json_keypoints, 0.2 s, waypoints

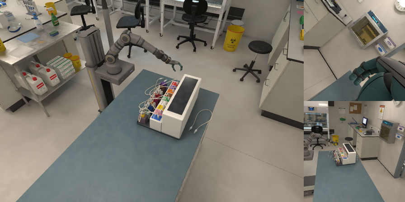R 646 180 983, 38 3 -93, 89 27 37, 40, tips 13 13 104, 20 65 105, 5 65 105. Base. Camera 1089 -1095 1977, -34 60 -72, 88 48 -1
{"arm": {"points": [600.8, 176.5, 1093.9, 619.7, 171.7, 971.8, 672.6, 187.7, 993.9], "thumb": [12.7, 13.0, 103.9], "index": [19.6, 65.0, 104.9], "middle": [5.3, 65.3, 104.8]}, "base": [0.0, 0.0, 0.000]}

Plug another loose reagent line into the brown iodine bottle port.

{"arm": {"points": [580.9, 175.2, 1083.9, 595.9, 161.7, 961.9, 641.4, 196.6, 978.2], "thumb": [12.8, 12.7, 104.0], "index": [19.6, 65.2, 104.9], "middle": [5.3, 64.5, 104.8]}}
